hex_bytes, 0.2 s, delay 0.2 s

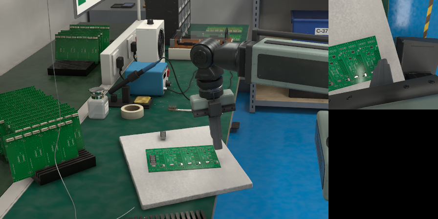R 129 635 1341, 12 99 0, 99 -12 10, 0. Camera 694, -1 37 93, 100 2 0

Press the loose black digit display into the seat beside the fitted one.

9426F27EB833805825BA2
